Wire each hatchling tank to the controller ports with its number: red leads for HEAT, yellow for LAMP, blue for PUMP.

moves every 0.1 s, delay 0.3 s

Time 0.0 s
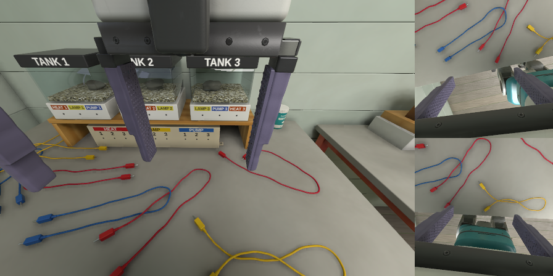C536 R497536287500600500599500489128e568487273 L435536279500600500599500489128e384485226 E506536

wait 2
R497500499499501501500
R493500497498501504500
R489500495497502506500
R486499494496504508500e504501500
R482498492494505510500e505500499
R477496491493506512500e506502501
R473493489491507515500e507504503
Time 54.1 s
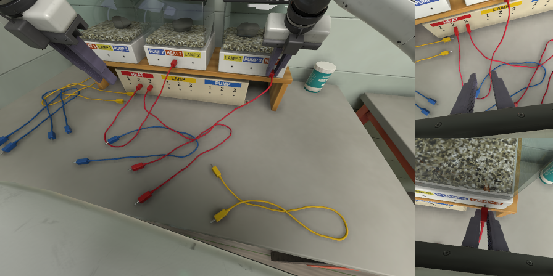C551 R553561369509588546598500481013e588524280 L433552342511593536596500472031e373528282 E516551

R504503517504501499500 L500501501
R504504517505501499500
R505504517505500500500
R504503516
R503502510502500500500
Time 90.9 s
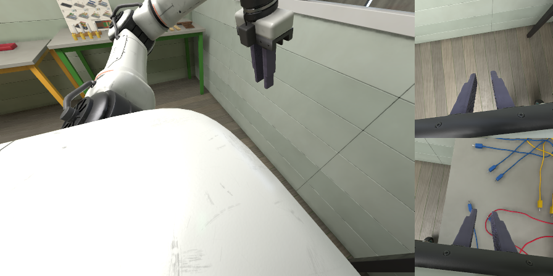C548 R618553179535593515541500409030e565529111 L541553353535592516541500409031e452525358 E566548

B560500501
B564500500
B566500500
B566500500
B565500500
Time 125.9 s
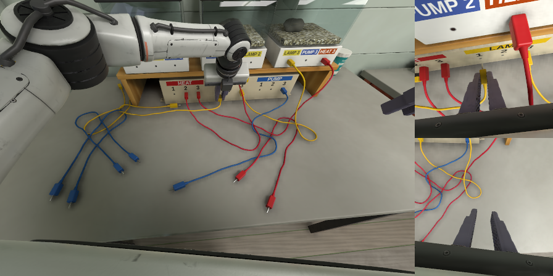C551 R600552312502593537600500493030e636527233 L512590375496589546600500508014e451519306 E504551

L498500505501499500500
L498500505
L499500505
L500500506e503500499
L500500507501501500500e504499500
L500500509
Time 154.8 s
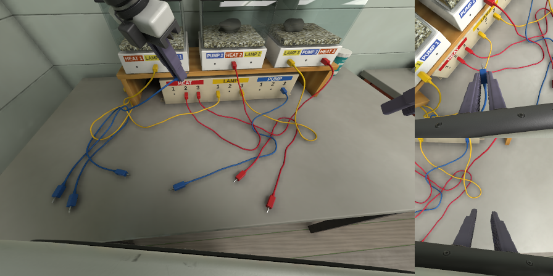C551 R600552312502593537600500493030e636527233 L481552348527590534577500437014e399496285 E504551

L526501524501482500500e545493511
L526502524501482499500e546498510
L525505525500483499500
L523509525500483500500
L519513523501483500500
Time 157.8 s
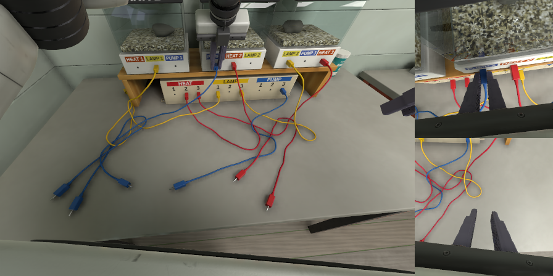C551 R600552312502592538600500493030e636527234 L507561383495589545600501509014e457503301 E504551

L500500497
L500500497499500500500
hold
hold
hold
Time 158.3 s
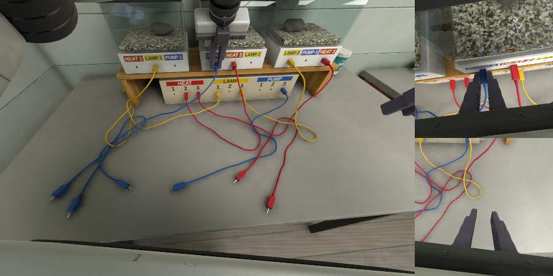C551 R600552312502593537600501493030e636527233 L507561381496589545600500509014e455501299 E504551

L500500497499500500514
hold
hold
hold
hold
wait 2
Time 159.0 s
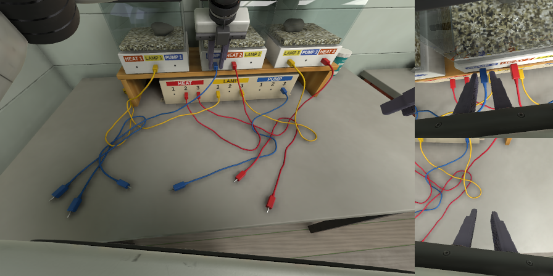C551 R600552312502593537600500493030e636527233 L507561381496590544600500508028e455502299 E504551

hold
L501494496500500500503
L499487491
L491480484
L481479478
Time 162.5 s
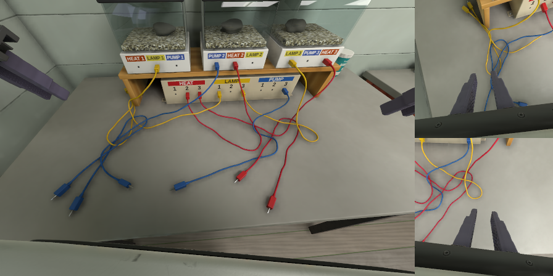C551 R600552312502593537600501493030e636527232 L411552325502593538600500493031e365519248 E504551

R499500501 L499500500 B495500564
B494499569
B494499572
L500500499 B494500572
B494500569
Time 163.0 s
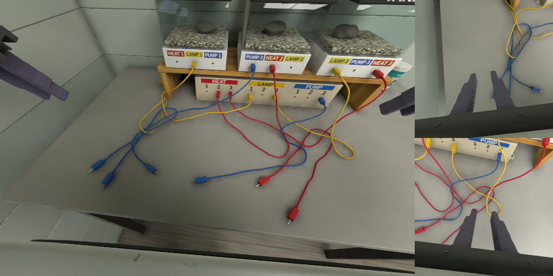C551 R600552312502593537600501493030e637527230 L411552325502593538600500493031e366520251 E504551

B494500564
B495499557
B496499547
L501500501 B497500535
L501500501 B498500521
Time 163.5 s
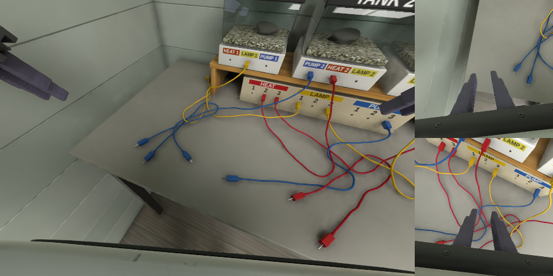C551 R600552312502593537600500493030e637527231 L411552325503593538600500493031e366520250 E504551

R500500499 B500500508
R502500499 L502500501
hold
R500500500 L500500500
hold
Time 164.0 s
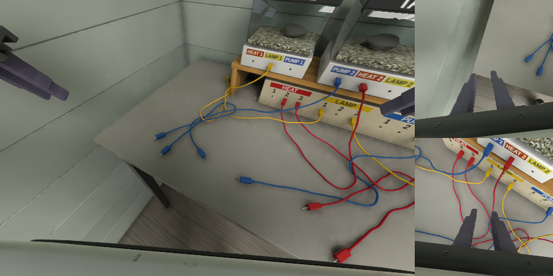C551 R600552312502593537600500493030e636527233 L411552325502593538600500493031e365520247 E504551

hold
hold
E498500
E481500
E452500
E421500
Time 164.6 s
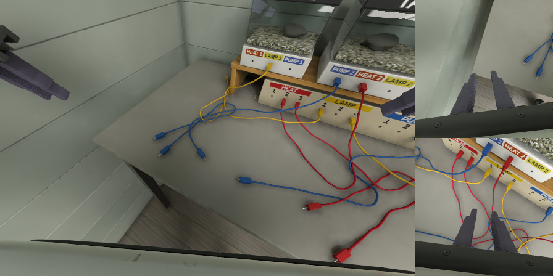C551 R600552312502593538600501493030e636527233 L411552325502593538600500493031e365519247 E504551

E403500
E404500
E426500
hold
hold
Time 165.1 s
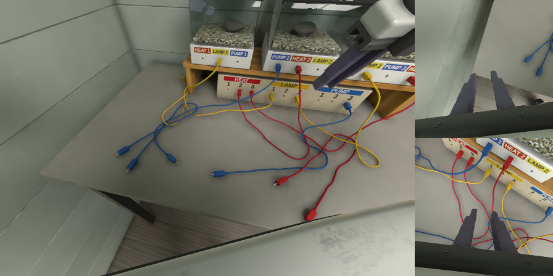C551 R568552341489593536596500527030e628527278 L385552290490593536596500527031e367519201 E485551

hold
hold
hold
hold
hold
R499504494
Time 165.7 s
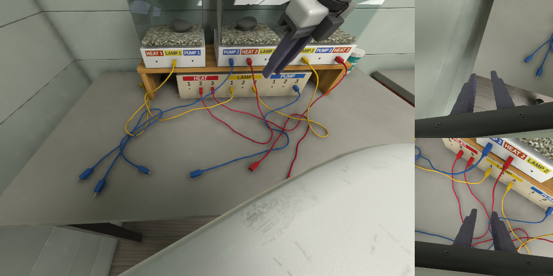C551 R544552352482593533589500546030e616527303 L375552266483593533589500546031e376519175 E473551

R498508488500499500500
R497509485501492500500
R497510483501486501500
R497511483501483502500
R497512483501482501500
R497512482501482501500
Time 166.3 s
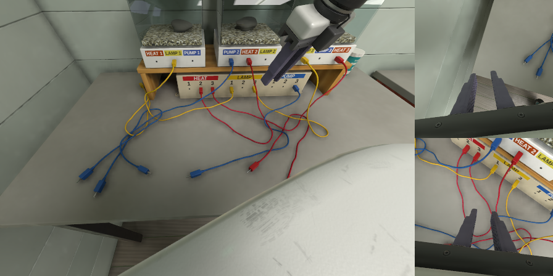C551 R543556347480592533585500553030e618528301 L375552266483593533589500546031e376519175 E473551

R497511482501482502500
R497511482501482502500
R496511483501483501500
R496511483501483501500
R497512483501482502500
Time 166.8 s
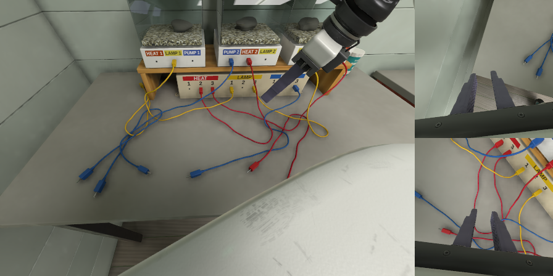C551 R542562337467591526562501578030e624532290 L375552266483593533589500546031e376519175 E473551

R497512482501482502500
R497511482501483502500
R497511483500483502500
R497511483500482502500
R497511483500482502500e501505494
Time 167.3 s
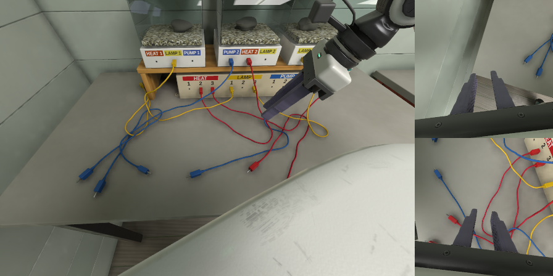C551 R540569327457589515532500595030e628535282 L375552266483593533589500546031e376519175 E473551

R497512483500482502500
R497512483500483502500
R497513483500483501500
R497513484500482501500
R497513484500482502500
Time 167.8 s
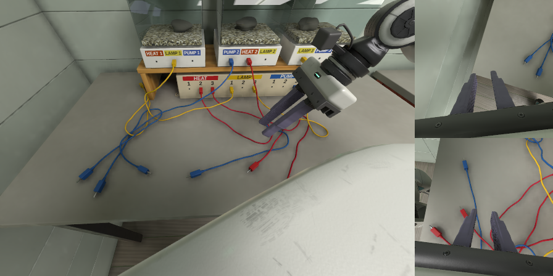C551 R538574319451587501502500600030e630537277 L375552266483593533589500546031e376519175 E473551

R497514485499483502500
R497515486499483502500
R498516488500482502500
R499518490499482501500
R499517494499483501500
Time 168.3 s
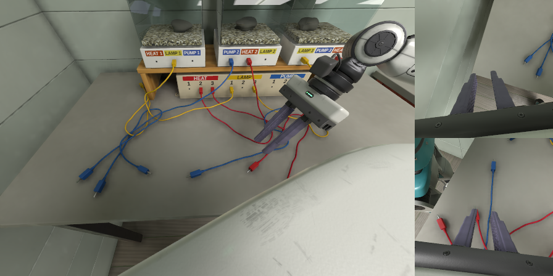C551 R536582310451586484468500595030e630536278 L375552266483593533589500546031e376519175 E473551

R499515498499484502500
R500509500500490501500
hold
hold
hold
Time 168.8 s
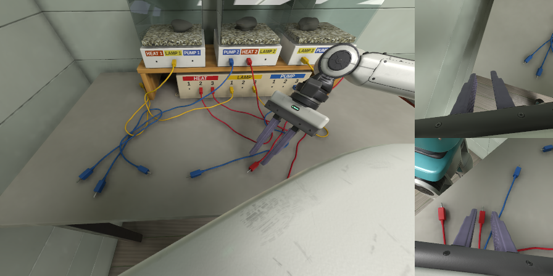C551 R535591305457583465437500578030e627535285 L375552266483593533589500546031e376519175 E473551

R500505499
R499510498501500498500
R499515498502500498500
R499517499502501498500
R500515499
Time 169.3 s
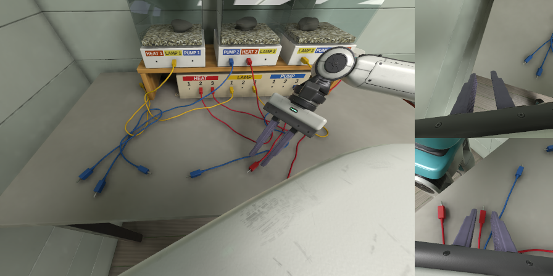C551 R536592305457584466437500577030e627535286 L375552266483593533589500546031e376519175 E473551

R501512500
R500507500
R500502500
hold
R500500500500500500470
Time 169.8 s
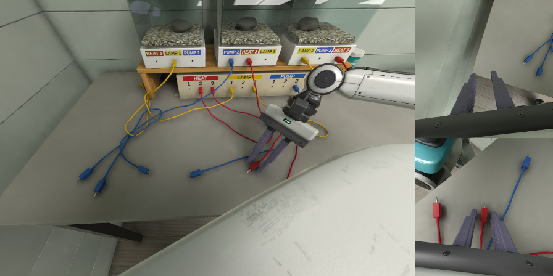C551 R535601304460586468437500578030e626535287 L375552266483593533589500546031e376519175 E473551

hold
hold
hold
hold
hold
hold
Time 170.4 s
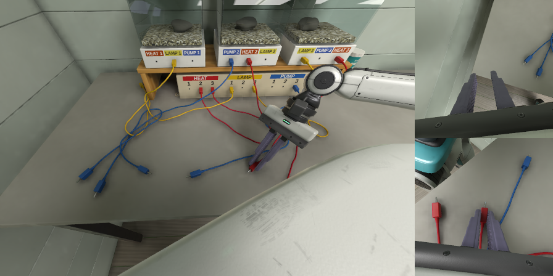C551 R535601304460586468437500578013e626535287 L375552266483593533589500546031e376519175 E473551

hold
R498493504500507500500
R495485507500515500500
R492476511500518501500
R489468514499518501500
R488464516499518500500
R487462517500517500500
R487461518500517501500
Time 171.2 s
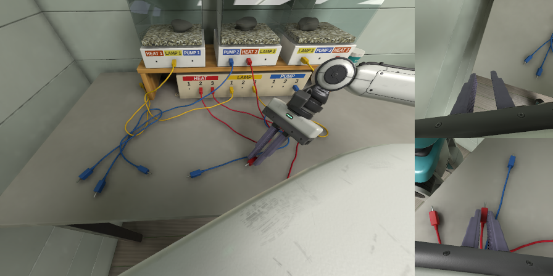C551 R533595308454586476453499588013e628535284 L375552266483593533589500546031e376519175 E473551

R486462518499518501500
R486463519499518501500
R485464521500518501500
R483468523500517500500
R480471526500517500500
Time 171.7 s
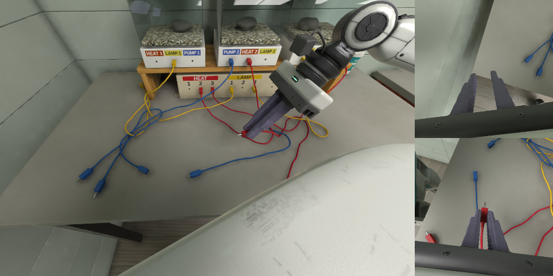C551 R526574317448585492485500599013e626534288 L375552266483593533589500546031e376519175 E473551

R477476530500518501500e480485526
R476482533500518501500e478483525
R475488534501518501500e476484524
R474493535501518501500
R474496535500518500500
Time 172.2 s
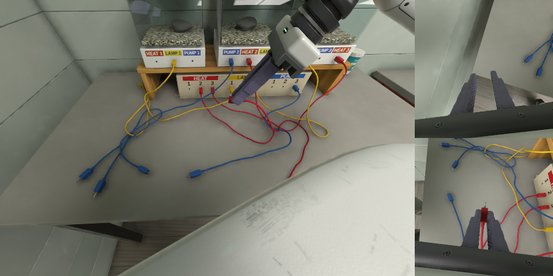C551 R516557331448585509519501598013e617528302 L375552266482593533589500546031e376519175 E473551

R474499535500518500500
R473500536501518501500
R474500536501518501500
R474502536501518500500e466489517
R474506535501518500500e465489515
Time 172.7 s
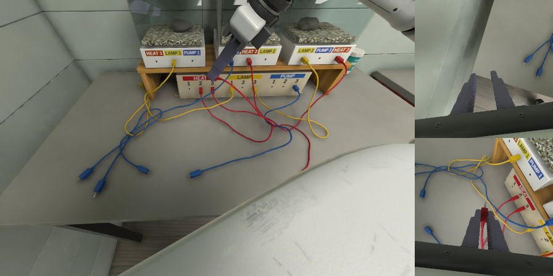C551 R502552350454585526551501586013e601520316 L375552266482593533589500546031e376519175 E473551

R476513534501518501500e466494513
R479521531501518501500
R483529526501518500500
R487536520501517500500
R493542514501517501500
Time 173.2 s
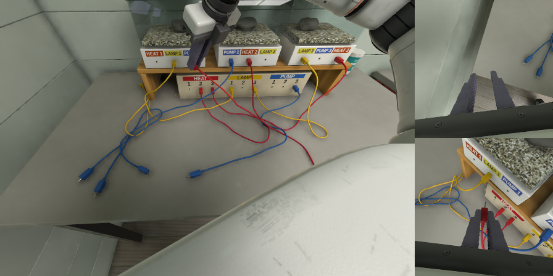C551 R487556370466585541577501563013e582515325 L375552266482593533589500546031e376519175 E473551

R497544509500518501500
R499542505500518500500e479511505
R500539503500518500500e479510504
R500530503501518500500
R500521501500516500500
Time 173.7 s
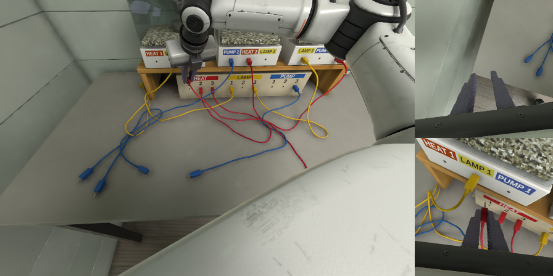C551 R481575380481584551594501534013e567521330 L375552266483593533589500546031e376519175 E473551

R500510500500510500500
hold
hold
R500500504
R499500508
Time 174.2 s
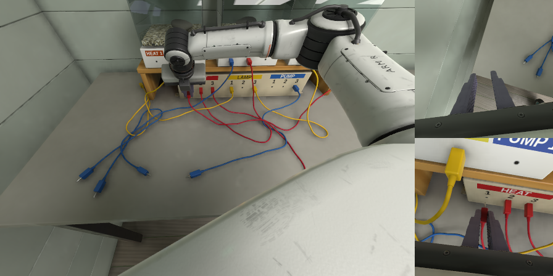C551 R481590381497584555600500505013e556525331 L375552266483593533589500546031e376519175 E473551

R499501507
R499500506
R499500506501500500500
R500500507
R499500509502500501500
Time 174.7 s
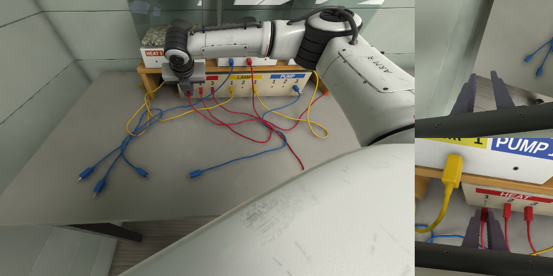C551 R481590384497584554600500505013e556526331 L375552266483593533589500546031e376519175 E473551

R499500510
R499500509502499500500
hold
hold
R499501512502500501500
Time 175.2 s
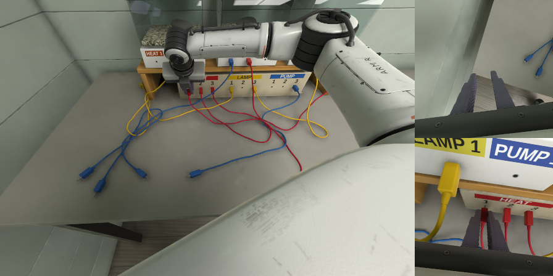C551 R480590387498583555600500504013e554526332 L375552266483593534589500546031e376519176 E473551

R499502517503500501500
R499502519504500501500
R499503519505500501500
hold
R499503518504500501500
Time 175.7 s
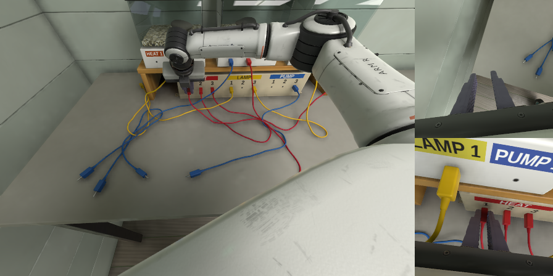C551 R480590389498583555600500504013e554527332 L375552266483593534589500546031e376519176 E473551

R499502512502500501500
R500500506500500501500
R500500501e502496500
R500499498500499501500
R500499497
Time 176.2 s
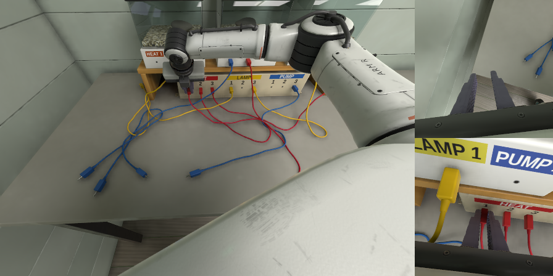C551 R480590389498583556600500504013e553527332 L375552266482592534589500546031e376519176 E473551

hold
hold
R500499497499500500514
hold
hold
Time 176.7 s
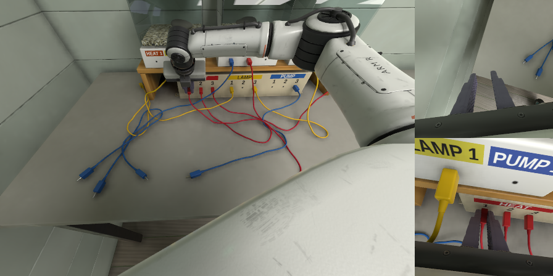C551 R481590388497583555600501505013e555526331 L375552266483593533589500546031e376519175 E473551

hold
hold
hold
hold
hold
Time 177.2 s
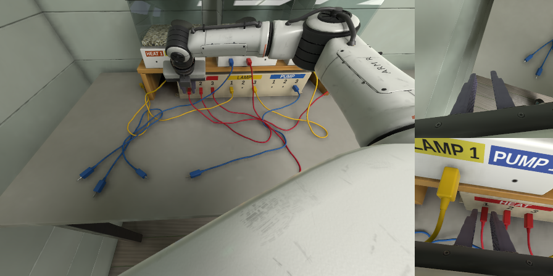C551 R480590388496584555600501505027e555526331 L375552266483593533589500546031e376519175 E473551

R500493499500500500506
R500484498500499500500
R500473496500493500500
R500465494500485500500
R501462493499482499500
R500462492499482499500e519484495
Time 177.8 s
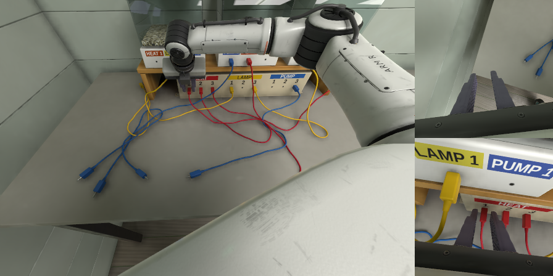C551 R481587387496584555600501506027e556525331 L375552266483593533589500546031e376519175 E473551

R500463488499482500500e521484494
R502465482499482500500
R503469477499482499500
R504475472499482499500
R504482467499482499500
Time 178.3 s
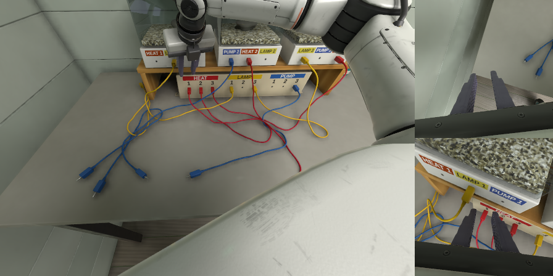C551 R481566382480584550593500537033e567517329 L375552266483593533589500546031e376519175 E473551

R504487464499482499500
R505493462499482499500
R505498461498482499500
R505500461498482499500e518503494
R505501461499482499500e518501493
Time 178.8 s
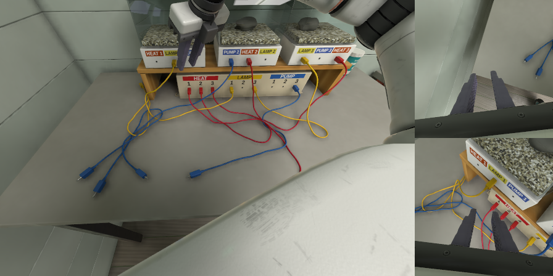C551 R483553366465585539574500567033e578514326 L375552266483593533589500546031e376519175 E473551

R505501461499482499500
R505503461499482499500
R505507462499482499500
R505511463499482499500
R505515464499482499500
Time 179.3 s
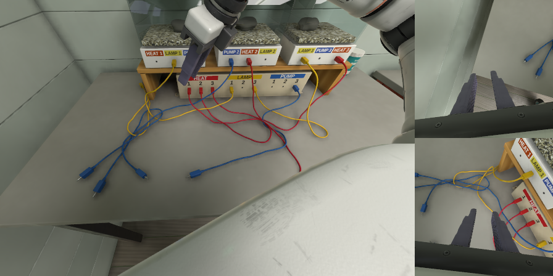C551 R486553344455586524547500588033e588516323 L375552266483593533589500546031e376519175 E473551

R504519466499482499500
R504523468499482499500
R504526471499482499500e506510498
R503529474500482499500e504510499
R503532477500482499500e502512500
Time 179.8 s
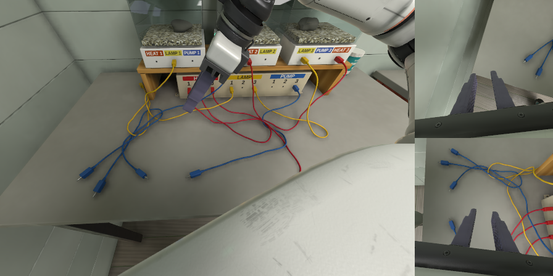C551 R489560324451587507514500599033e594521321 L375552266483593533589500546031e376519175 E473551

R503533478500481499500e501513501
R503533479500482499500e498513502
R503532480500482499500e496513503
R503531480500482499500e494512504
R502524484500482499500e493509504
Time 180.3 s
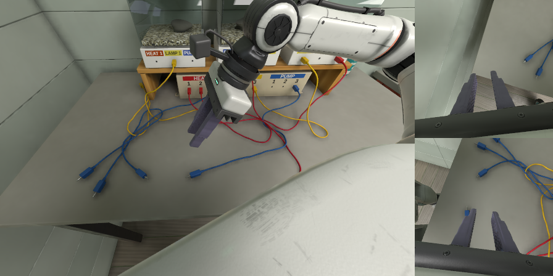C551 R490576309454588490478500598033e596527320 L375552266483593533589500546031e376519175 E473551

R501517489501483499500e491507506
R501508495501490499500e493504503
R500502499500497500500e498500501
hold
hold
